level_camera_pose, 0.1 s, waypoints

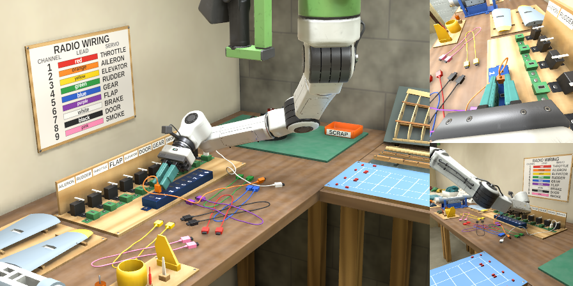R -181 695 1780, -47 56 -68, -83 -1 56, 17. Base. Camera 756, -1 31 95, 100 3 0
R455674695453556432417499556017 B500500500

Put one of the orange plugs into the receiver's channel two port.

R455676695453558433417499556000
